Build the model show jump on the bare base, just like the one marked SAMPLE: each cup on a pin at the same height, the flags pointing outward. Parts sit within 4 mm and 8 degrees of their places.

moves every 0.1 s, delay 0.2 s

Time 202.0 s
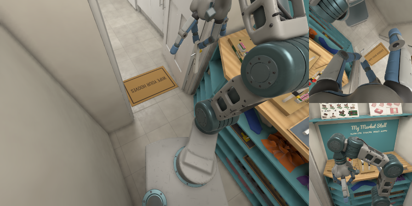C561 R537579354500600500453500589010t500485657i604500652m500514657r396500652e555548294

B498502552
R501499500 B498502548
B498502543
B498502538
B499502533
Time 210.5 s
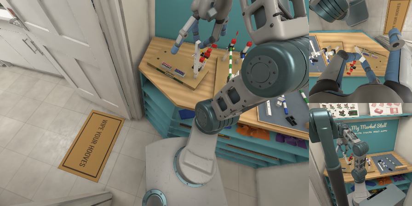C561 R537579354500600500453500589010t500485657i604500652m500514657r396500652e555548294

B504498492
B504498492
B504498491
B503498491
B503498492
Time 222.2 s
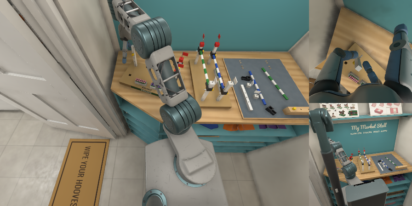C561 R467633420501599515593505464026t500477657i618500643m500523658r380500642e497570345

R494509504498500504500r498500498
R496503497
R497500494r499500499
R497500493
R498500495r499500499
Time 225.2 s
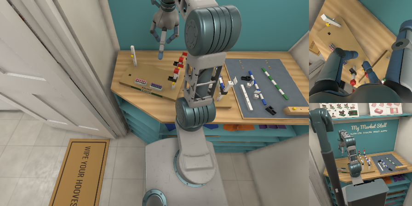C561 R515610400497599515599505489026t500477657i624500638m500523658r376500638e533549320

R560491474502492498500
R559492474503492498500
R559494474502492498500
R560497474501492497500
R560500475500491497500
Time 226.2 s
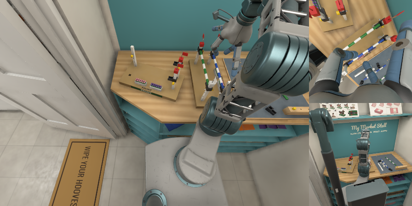C561 R580608372498598517598498522026t500477657i624500638m500523658r376500638e557548295

R558521477493491502500
R556522477493491503500
R555524477494491501500
R556525477496491499500
R554524477498491497500
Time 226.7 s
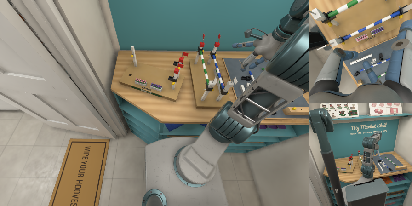C561 R610619359492600505592506538026t500477657i624500638m500523658r376500638e573548300

R555524477499491497500
R555525477500491496500
R555525477500491496500
R554524477499491496500
R555525477499492496500
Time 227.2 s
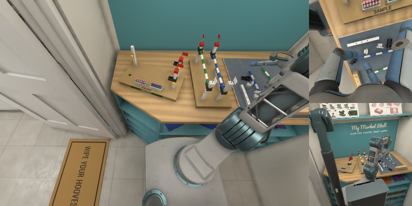C561 R640633346495600502584503554026t500477657i624500638m500523658r376500638e589552300

R555525477499492496500
R554524478499491496500
R549521480499492497500
R542518484500494498500
R528512489500496498500
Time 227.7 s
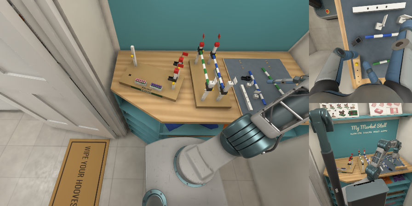C561 R669646334499600499575501567026t500477657i624500638m500523658r376500638e609560300

R515507495500497498500
R506502499
hold
hold
hold
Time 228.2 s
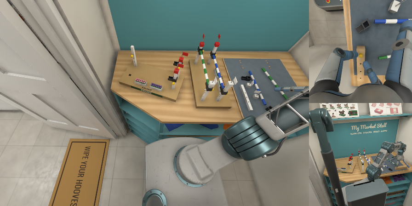C561 R677650330500600500571500570026t500477657i624500638m500523658r376500638e615565300

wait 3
Rt500501500m500497499
R500500500t500504498i498500502m500492497r502500502
Rt500501500i500500499m500498499r500500499
Rt500503499i499500501m500495498r501500501
R500504500t500498501i501500499m500501501r499500499
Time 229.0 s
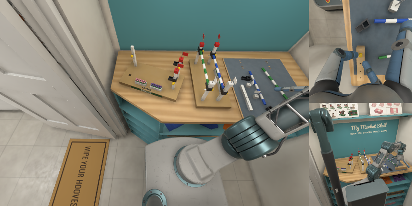C561 R677650330500600500571500570020t500479656i623500639m500519656r377500639e615565300

R500511500t500502499i499500501m500496499r501500501e505503497
R500514500t500505498i496500504m500492497r505500504e506504497
R500511500t500500501i501500499m500501500r500500499e504503500
R499507501m500505502r498500498e502502501
Re501501501
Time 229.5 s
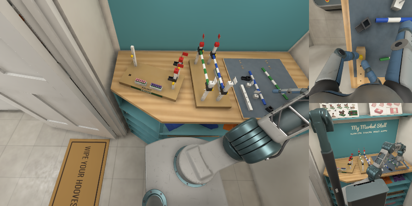C561 R677655330500600499571500570011t500483655i621500641m500513654r380500641e616566300

hold
Rm500502501
hold
Rt500505500m500496500
hold
Rt500505500m500495500
Rt500505500m500496500
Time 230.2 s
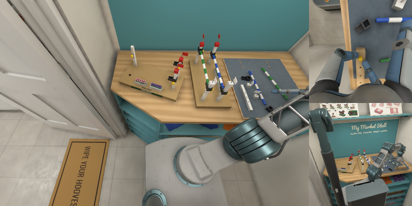C561 R677655330500600499571500570018t500482657i624500638m500519657r376500638e616566300

Rt500505500m500496500
Rt500505500m500495500
Rt500502499i499500501m500496498r502500502
Rt500501498i497500502r506500505
Ri496500503r507500506
Ri496500504r506500505
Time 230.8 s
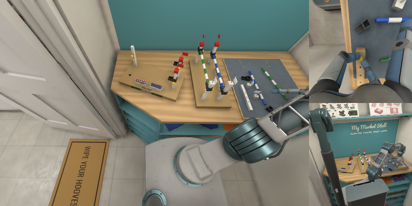C561 R677655330500600500571500570009t500487658i624500639m500515658r376500638e616566300

R500499500i495500505r505500504
R500497500
R500492500i497500502r503500502
R500486500i501500499r502500502
R500481500
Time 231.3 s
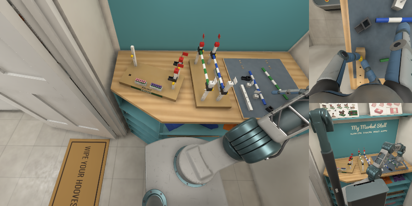C561 R677654330500600500571500570009t500486657i617500644m500514657r384500645e616566299

R500479500500500501500
R495480502r499500499
R486485505r497500497
R472492510500497500500
R458499515500493500500r501500500
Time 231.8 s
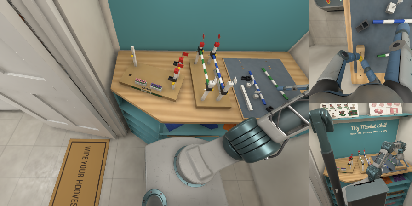C561 R676644331500600500571500570009t500486657i618500643m500514657r385500646e612563299

R449505519500490500500
R444508521500488500500
R443509521500488500500
R443509521500488501500
R447509519500488501500
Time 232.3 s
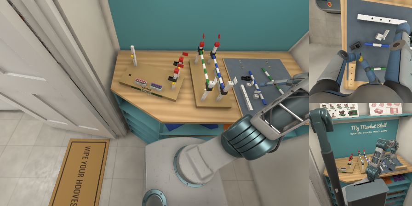C561 R651646340501600500559500581009t500486657i618500643m500514657r385500645e595554300

R455508516500490501500
R468505511500493501500
R481503507500496501500
R491501504
hold
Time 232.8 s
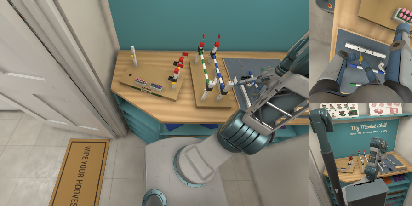C561 R628650348500600500544500590009t500486657i618500643m500514657r386500646e585551301

hold
hold
R500500500
hold
hold
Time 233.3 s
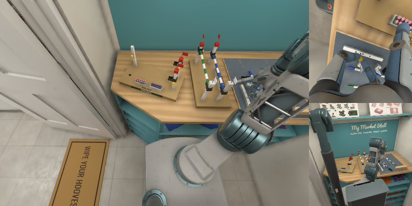C561 R627650349500600500544500590009t500486657i618500643m500514657r386500646e585551301

hold
R501501501
R501502503
R502502504
R502502505
R503502505
R503503505
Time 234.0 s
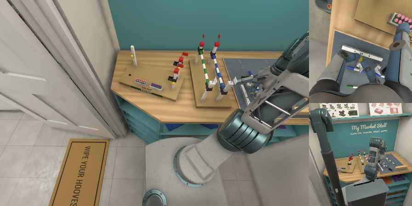C561 R627651350499600500544500590009t500486657i618500643m500514657r386500646e586551302

R501503503
R500503501
R500504500
R500505500
R500505500
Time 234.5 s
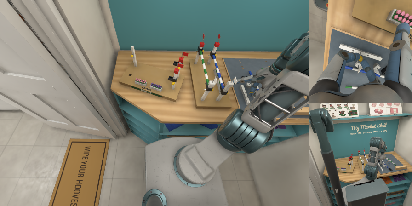C561 R628652352500600500544500590009t500486657i618500643m500514657r386500646e587552304

R500505500
R500505500
R500504500
R500503500
hold
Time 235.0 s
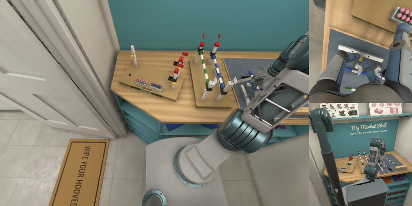C561 R628655352499600500544500590009t500486657i618500643m500514657r386500646e588553305

hold
hold
R500499500t500501500m500498499
Rt500501500m500499500
R500498500t500498500m500502500
R500497500t500496500m500505500
